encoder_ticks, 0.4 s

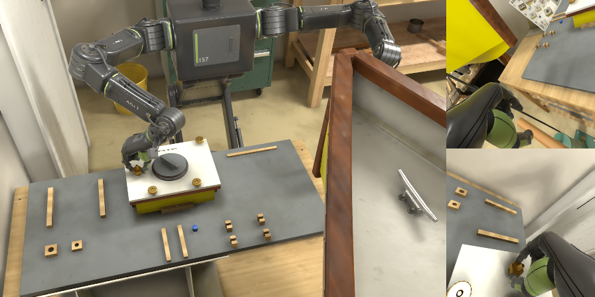R joints 111 41 -121 95 93 -110 163, 450 -329 136, -2 -4 -100, -43 -90 5, 12, tips 16 27 125, 17 65 126, 6 45 63, -10 43 56, -22 42 51. L joints 117 79 -112 98 108 -59 -21, 476 378 192, 1 -1 -100, -80 60 -1, 22, tips 15 -21 124, 15 -73 125, 7 -43 74, -10 -40 66, -21 -39 60. Torso joints 376. Base. Camera 1373 -308 1095, -69 18 -70, 25 97 1
3305,2514,671,3126,3105,797,3898,12,16,27,125,17,65,126,6,45,63,-10,43,56,-22,42,51,3380,2944,777,3165,3281,1382,1808,22,15,-21,124,15,-73,125,7,-43,74,-10,-40,66,-21,-39,60,376,0,0,2048

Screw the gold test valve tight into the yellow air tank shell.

3306,2514,671,3126,3106,796,3898,23,16,20,124,16,73,126,6,45,69,-10,41,61,-21,40,55,3380,2944,777,3165,3281,1382,1808,22,15,-20,124,15,-73,125,7,-43,74,-10,-41,65,-21,-39,60,376,0,0,2048
